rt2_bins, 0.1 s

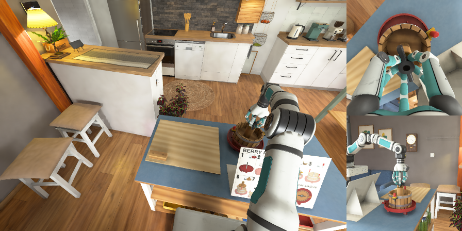R 738 -200 216, -1 -3 -100, -100 2 1, 31, tips 0 -21 146, 25 -8 147, 15 22 147, -14 17 146, -18 -5 145. Base. Camera 25 201 877, 71 13 -69, 18 -98 0

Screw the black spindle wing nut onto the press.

0 128 128 129 128 128 128 203 128 127 128 129 128 128 128 129 128 128 129 128 127 128 128 128 128 128
